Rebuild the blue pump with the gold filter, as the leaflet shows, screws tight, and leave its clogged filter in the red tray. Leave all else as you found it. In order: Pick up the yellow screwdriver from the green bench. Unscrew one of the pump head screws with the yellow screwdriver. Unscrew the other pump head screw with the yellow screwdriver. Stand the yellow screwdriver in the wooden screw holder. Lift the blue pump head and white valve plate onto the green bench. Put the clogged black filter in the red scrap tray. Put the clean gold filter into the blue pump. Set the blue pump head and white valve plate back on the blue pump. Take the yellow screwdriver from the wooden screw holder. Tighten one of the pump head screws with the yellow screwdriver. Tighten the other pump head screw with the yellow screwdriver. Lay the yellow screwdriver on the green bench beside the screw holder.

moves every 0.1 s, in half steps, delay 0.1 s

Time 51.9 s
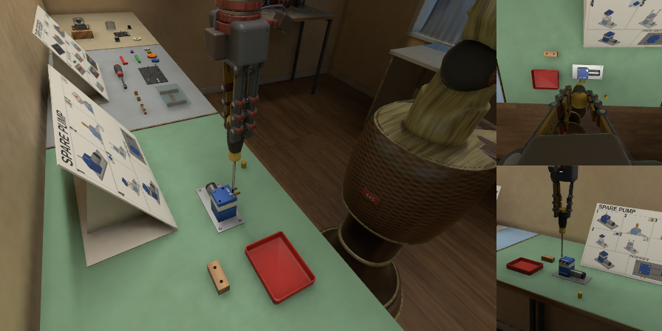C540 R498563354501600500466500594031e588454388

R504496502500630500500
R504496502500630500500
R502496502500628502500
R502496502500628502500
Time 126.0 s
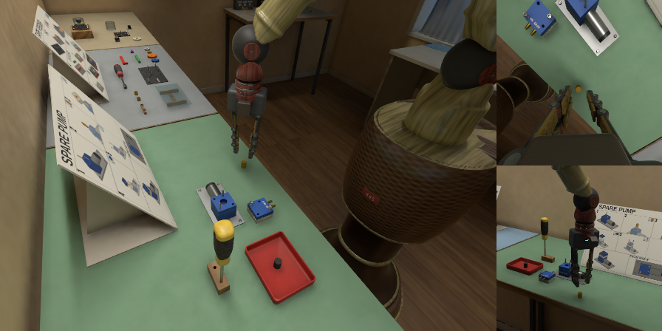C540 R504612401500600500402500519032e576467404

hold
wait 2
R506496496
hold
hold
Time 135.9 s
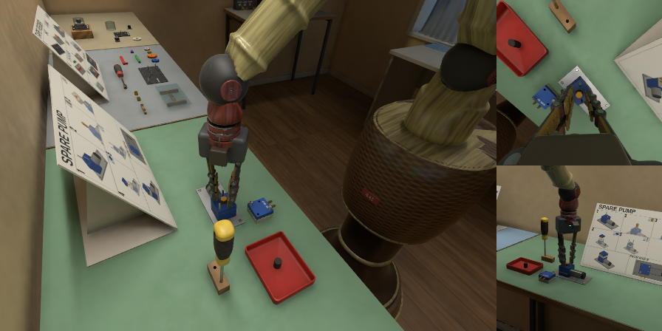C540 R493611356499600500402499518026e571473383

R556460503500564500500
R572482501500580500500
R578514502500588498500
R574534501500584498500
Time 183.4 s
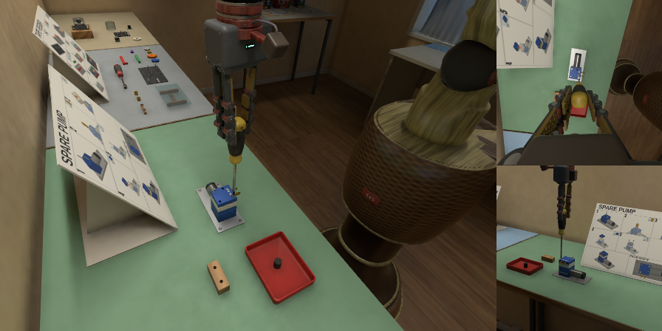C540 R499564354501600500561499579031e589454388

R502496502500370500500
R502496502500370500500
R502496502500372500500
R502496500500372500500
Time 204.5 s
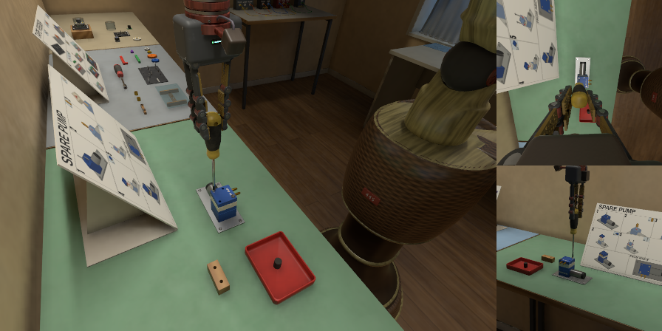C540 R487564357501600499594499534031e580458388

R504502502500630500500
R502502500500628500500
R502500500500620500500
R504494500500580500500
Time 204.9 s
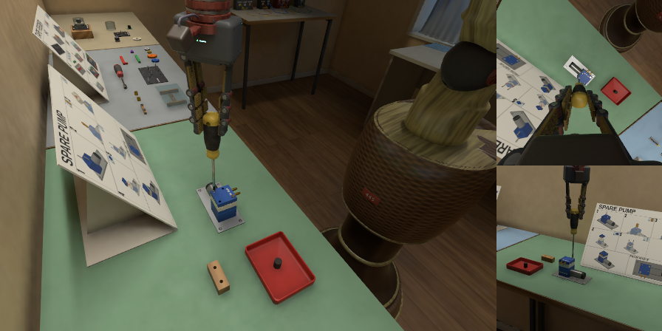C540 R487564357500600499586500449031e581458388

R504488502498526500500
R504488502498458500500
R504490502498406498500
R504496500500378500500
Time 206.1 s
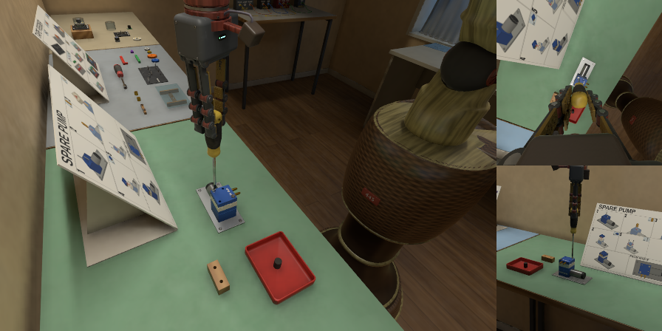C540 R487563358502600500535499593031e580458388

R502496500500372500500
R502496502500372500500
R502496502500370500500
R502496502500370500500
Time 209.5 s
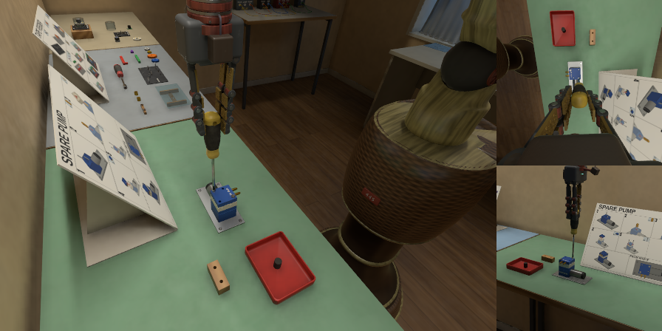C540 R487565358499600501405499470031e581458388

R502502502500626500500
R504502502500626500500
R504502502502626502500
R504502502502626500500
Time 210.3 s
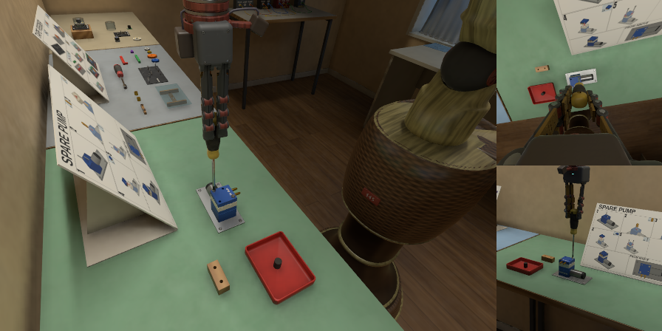C540 R487565358501600501486500599031e580459388

R504502502502624500500
R504502502500624500500
R504502502500626500500
R504504502500626498500
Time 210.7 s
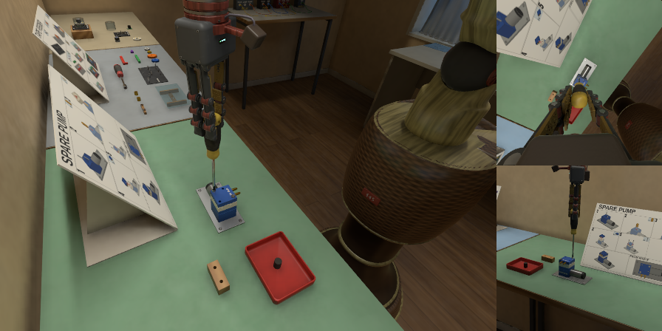C540 R487565357501600499565500576031e580458388

R504504500500626498500
R504504500500626498500
R504504500500626500500
R504504500500626500500
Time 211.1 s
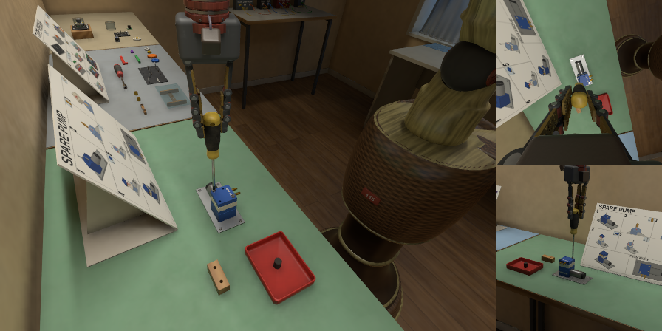C540 R487565357501600498600499499031e580458389

R504504500500626500500
R502500500500600500500
R502492500500554500500
R502490500500490500500
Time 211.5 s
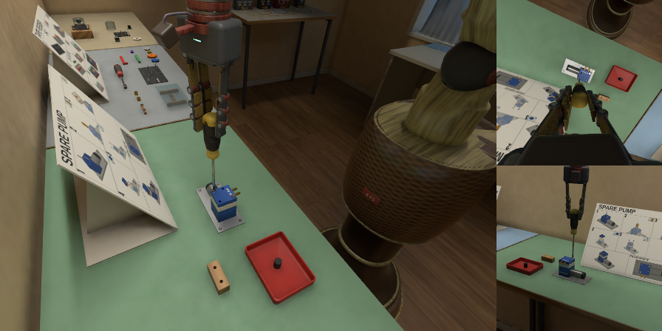C540 R487565357499600499573499431031e581458389

R504488502500428500500
R506492502498388498500
R504494502498374498500
R502498502500372500500
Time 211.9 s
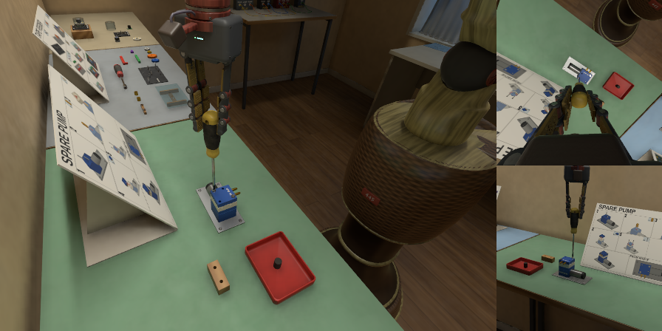C540 R487564357501600498597499476031e580458389

R502496500500372500500
R504496500500370500500
R504494500500370500500
R504496502500372500500
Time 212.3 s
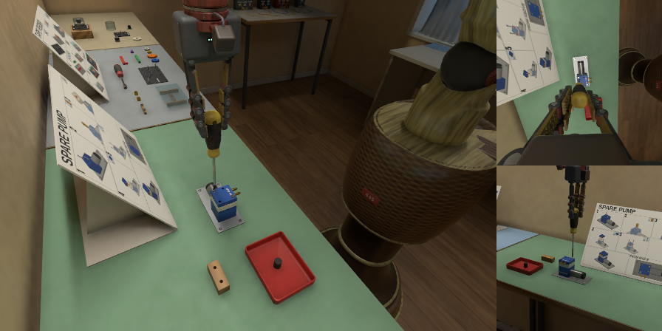C540 R487564357502600499579499561031e580458388

R502496502500372500500
R502496502500370500500
R502496502500370500500
R502496502500372500500
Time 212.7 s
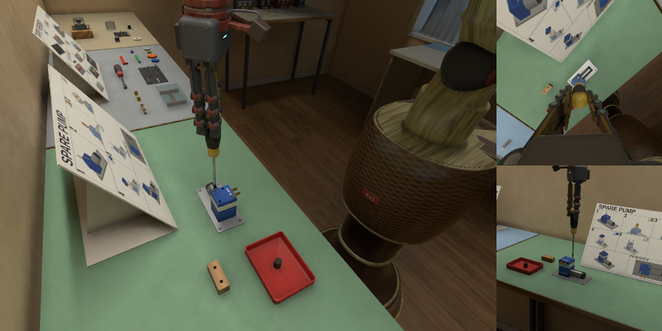C540 R487564358501600501502499600031e580458388

R502498502500372500500
R502496502500370500500
R502496500500370500500
R502496500500372500500
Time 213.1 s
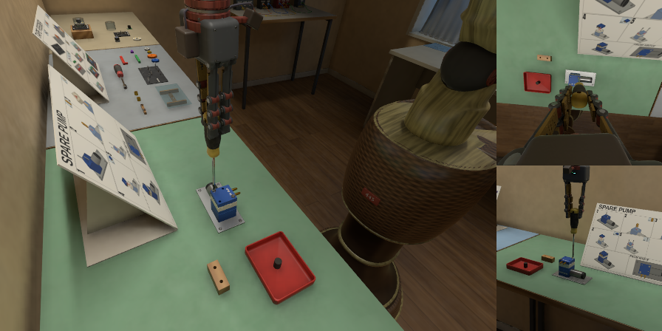C540 R487564358500600502423499564031e581458388

R502498500500372500500
R502496502500370500500
R502496502500370500500
R502496500500382500500
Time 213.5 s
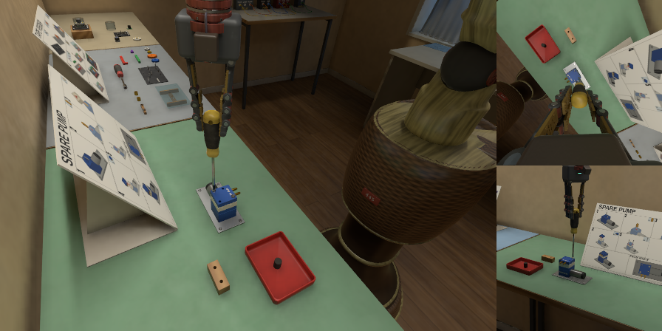C540 R487564358499600501402499480031e582457388

R502496500500402500500
R502496500500434500500
R502496502500468500500
hold
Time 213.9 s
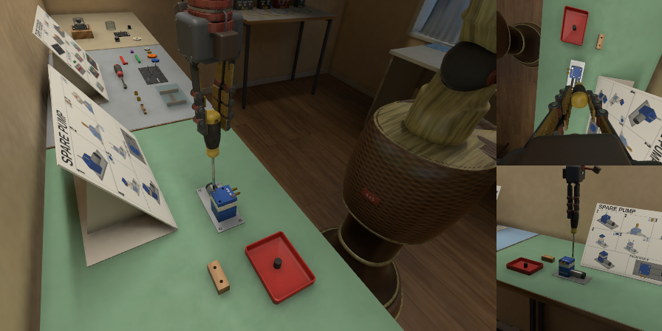C540 R487564358498600500430499428031e582457388

hold
R502496500
R502498500
R502504500
R502508500
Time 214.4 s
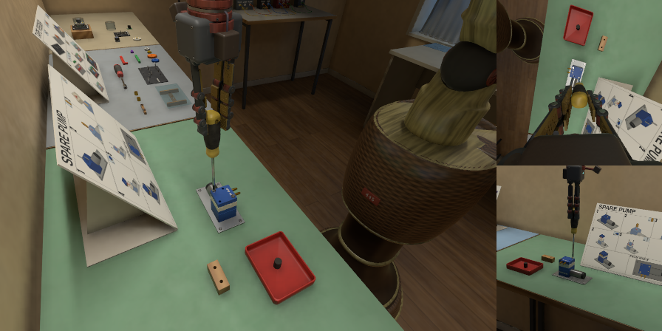C540 R487564358498600500431499427031e581458388

R502506500500498500500
hold
hold
R502504500500548502500
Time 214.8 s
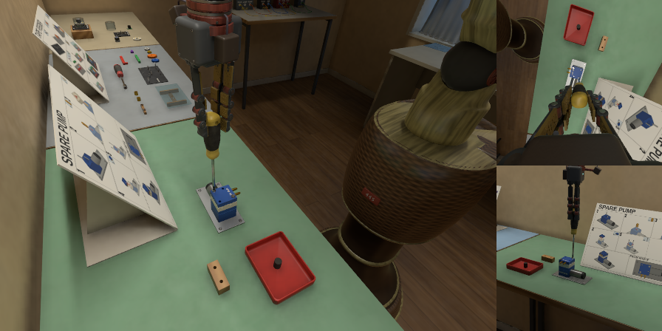C540 R487565358499600501432499427031e581458388

R504504502500596502500
R504504502500624502500
R502504502500626502500
R502504502500626500500
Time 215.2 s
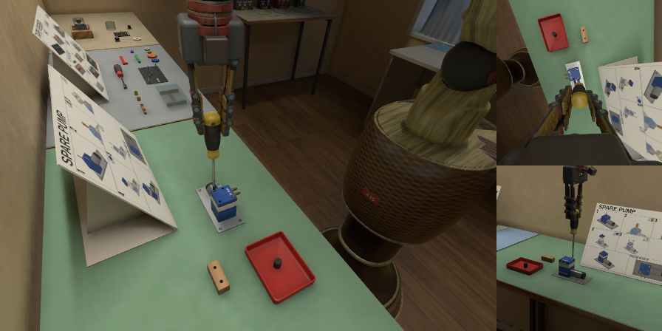C540 R487565357499600502400499492031e581458388

R502504502500624500500
R504504502500626502500
R504504502500626502500
R504504502500626500500
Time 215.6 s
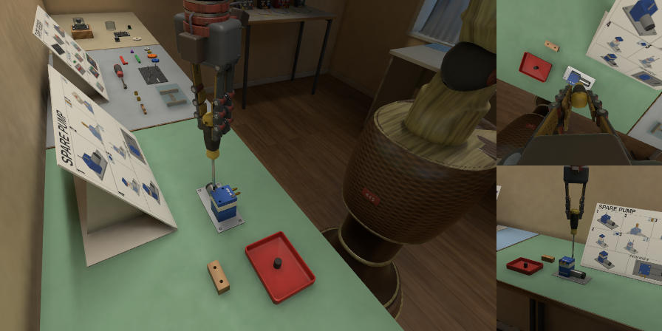C540 R487565357500600502429499570031e580459388

R504504502500626500500
R504504502500626500500
R504504502500626500500
R504504502500626500500
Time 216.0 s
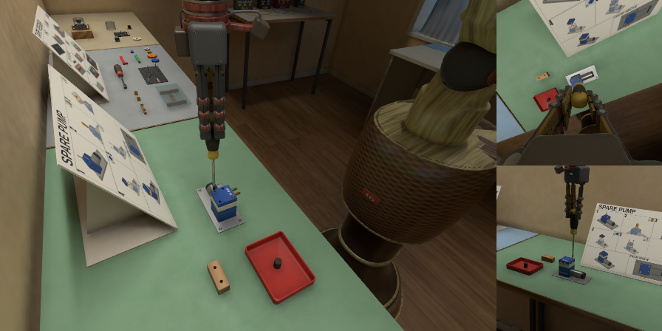C540 R487565357502600501507499600031e579459388

R504504502500626500500
R504504502500626500500
R504504502500624500500
R504504500500624500500
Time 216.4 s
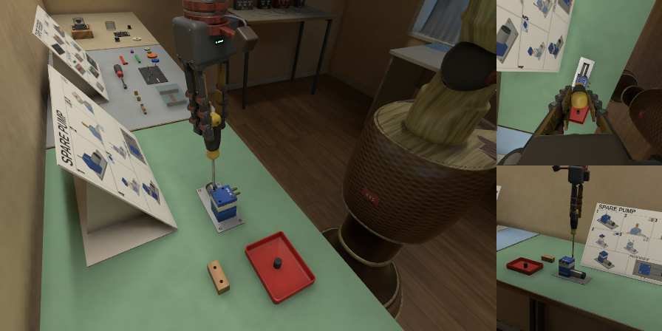C540 R487565357501600499580500560031e580459388

R504504500500626500500
R504504500500626500500
R504504500500626500500
R504504500498626500500
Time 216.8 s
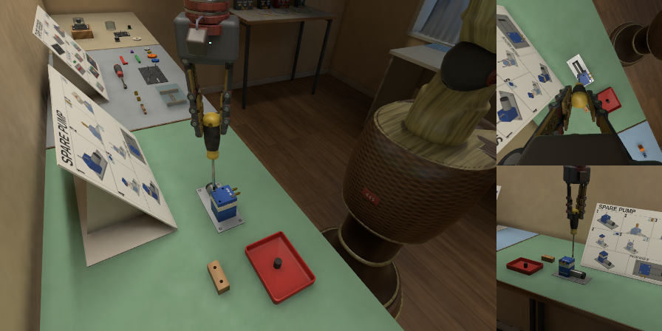C540 R487565357500600499597499478031e580458388

R504504500498618500500
R504498500498578500500
R504492500498526500500
R504490500498458500500
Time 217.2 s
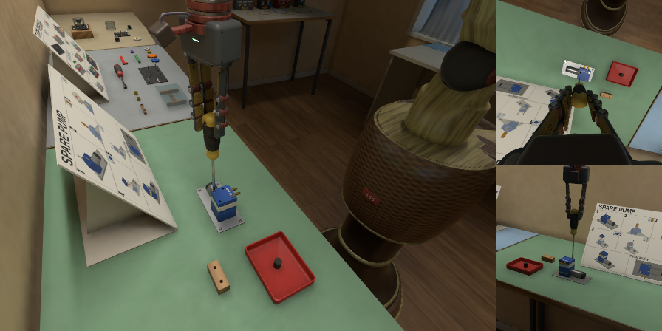C540 R487565357499600499572500430031e581458389

R504490500498404498500
R504492502500376498500
R502496502500372500500
R502496502500372500500
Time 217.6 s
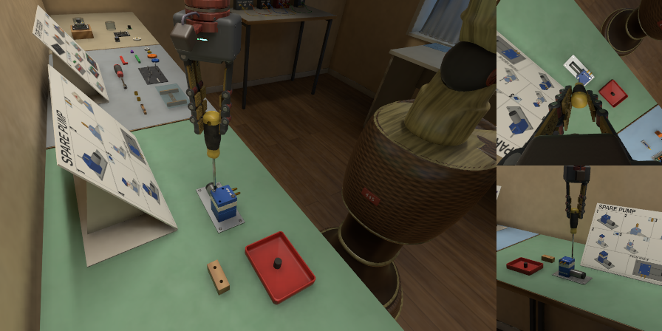C540 R487564357501600498600499498031e580458389

R504496500500372500500
R504496502500372500500
R504496502500372500500
R502496502500370498500
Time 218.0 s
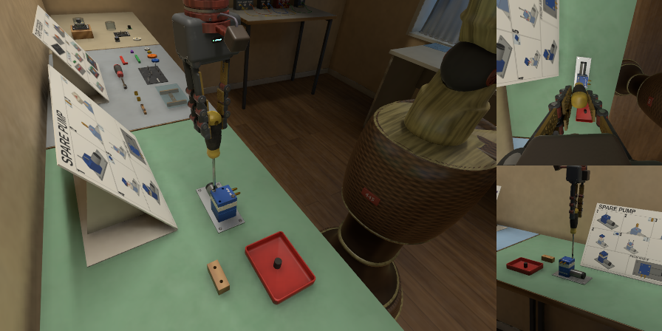C540 R487564358502600500564499576031e580458388

R502496500500370498500
R502498500500372500500
R502498502500372500500
R502496502500370500500
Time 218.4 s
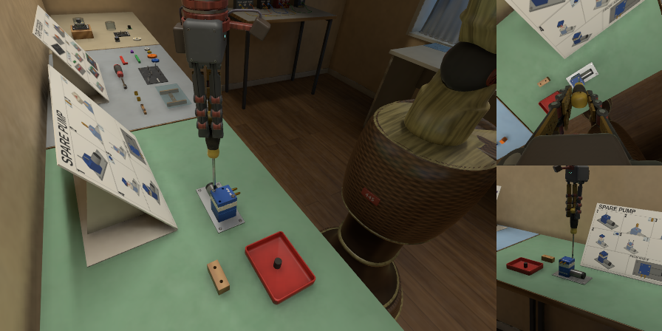C540 R487564357502600501480499598031e580458388

R502494502500370500500
R502496500500372500500
R502496500500372500500
R502496500500370500500
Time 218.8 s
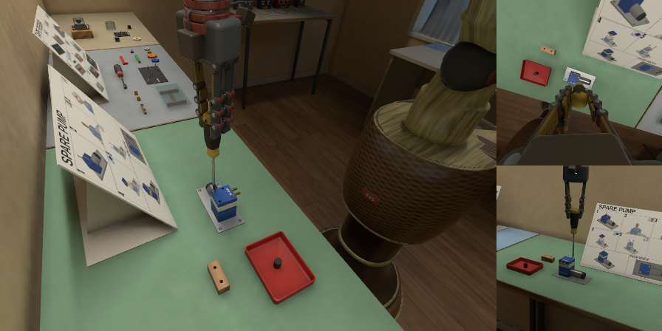C540 R487564358500600502411499546031e581458388

R502496500500370500500
R502496502500372500500
R502496500500374500500
R502496500500392500500
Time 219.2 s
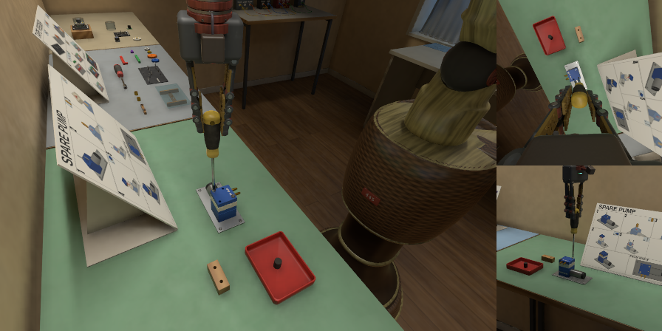C540 R487564357498600501408499460031e582457388

R502498500500416500500
R502496502500452500500
R502496502500480500500
hold
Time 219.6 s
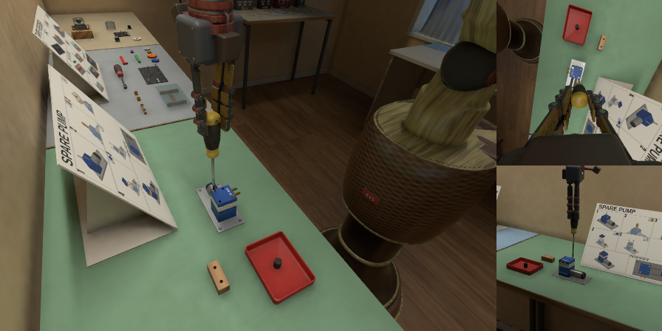C540 R487564357498600501431499427031e582457388

hold
R502504500
R502510500
hold
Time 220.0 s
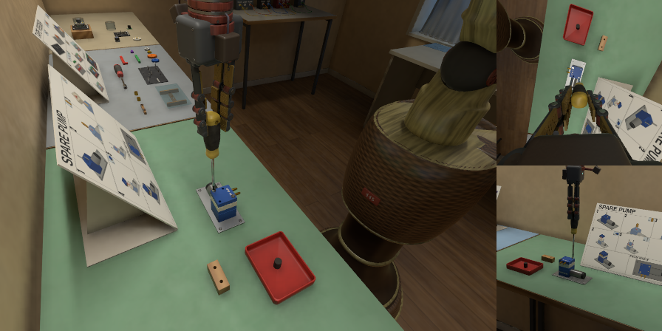C540 R487565357498600501431499427031e581458388

R502504502
hold
hold
R502504502500548500500
R502504502500596502500
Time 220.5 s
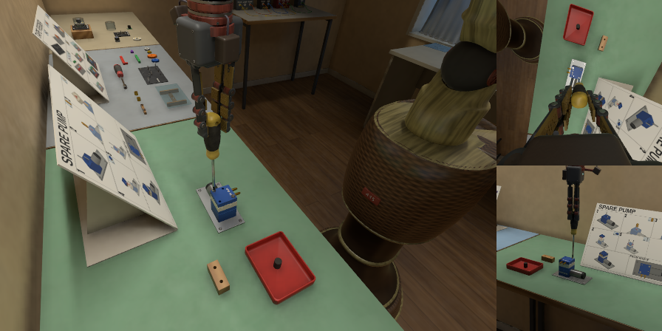C540 R487565357498600501430499428031e581458388

R504504502500622502500
R504504502500624502500
R504504502500626502500
R502504502500626500500
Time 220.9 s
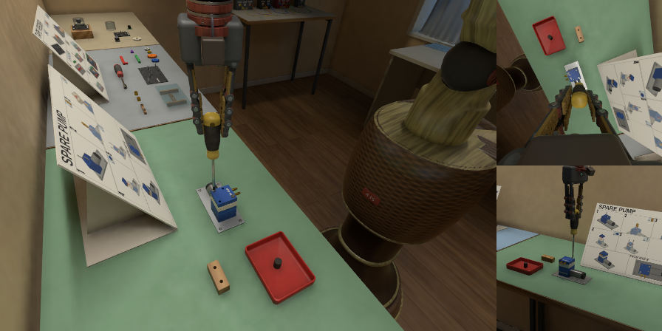C540 R487565357499600502400499502031e580458388

R502504502500626500500
R504504502500626500500
R504504502500626502500
R506504502500626500500
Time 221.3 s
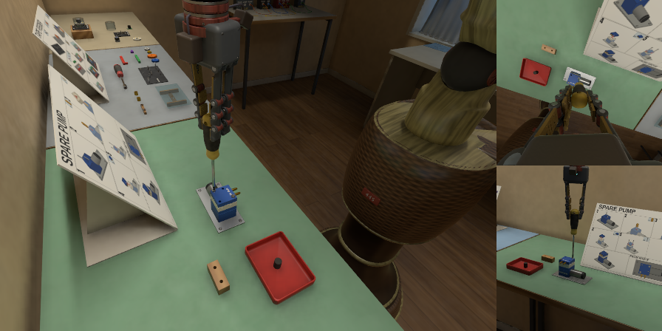C540 R487565357501600502437499578031e580459387

R504504502500626500500
R504504502500626500500
R504504502500626500500
R504504502500626500500
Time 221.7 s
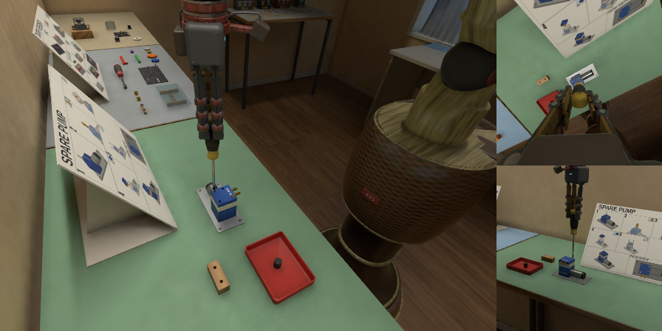C540 R487565357502600501518499598031e579459388

R504504502500626500500
R504504502500626500500
R506504500500626500500
R506504500500626500500
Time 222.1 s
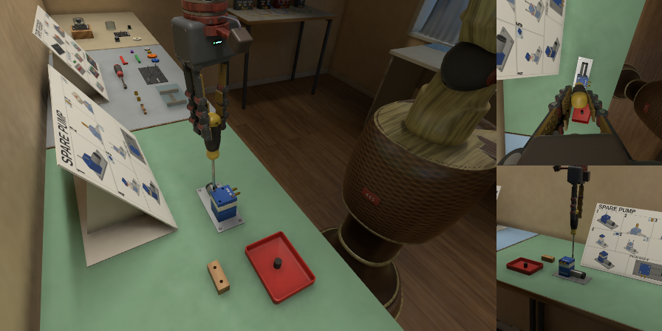C540 R487565357502600499586499550031e579459388

R504504500500624500500
R504504502498624500500
R504504502498626500500
R504504500498618500500
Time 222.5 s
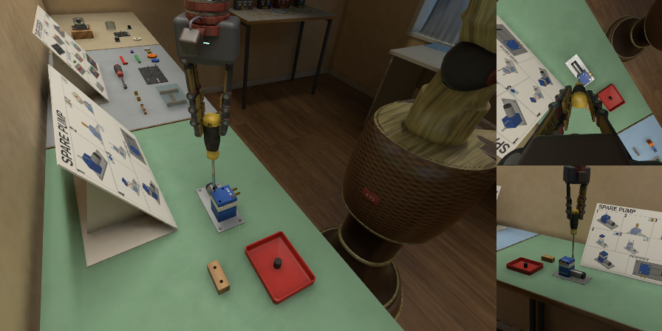C540 R487565357500600498595499468031e580458389

R504498500500578500500
R504492500500526500500
R504490500498458500500
R504490500498406498500
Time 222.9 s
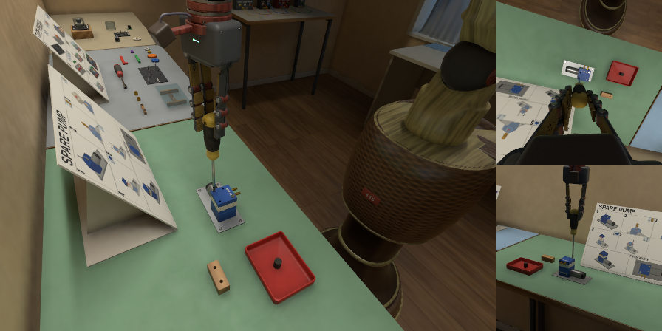C540 R487565357499600498574500432031e581458389

R504494500498378498500
R502496502500372500500
R502496502500370500500
R504496502500372500500
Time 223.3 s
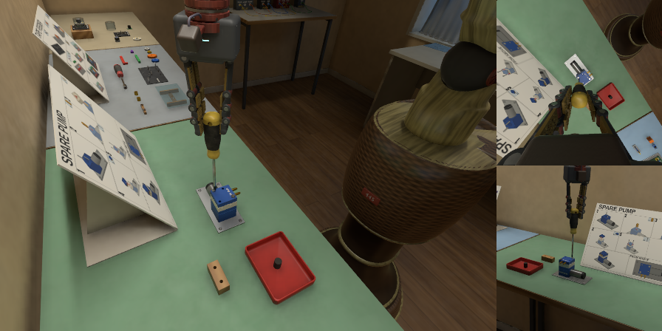C540 R487564357501600498600499509031e580458389

R504496500500372500500
R504496502500372500500
R502496502500370500500
R502498502500370500500
